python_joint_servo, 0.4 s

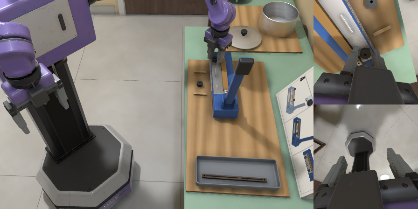R joints 170 25 32 117 -5 -82 65, 395 -153 371, 0 0 -100, 0 -100 0, 94. L joints 157 53 -28 105 -41 -42 -81, 366 535 88, 0 0 -100, -100 -9 0, 34. Torso joints 758. Base. Camera 916 -250 957, -48 41 -78, 67 74 -3
right.servo_j([2.960, 0.438, 0.552, 2.049, -0.090, -1.434, 1.131])
right.gripper.move(0.094)
left.servo_j([2.746, 0.919, -0.493, 1.830, -0.714, -0.733, -1.421])
left.gripper.move(0.034)
torso.move(0.758)
base.move(0.000, 0.000, 0.000)

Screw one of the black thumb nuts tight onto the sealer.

right.servo_j([2.959, 0.438, 0.551, 2.048, -0.091, -1.434, 1.130])
left.servo_j([2.679, 0.834, -0.502, 1.830, -0.572, -0.662, -1.135])
left.gripper.move(0.039)
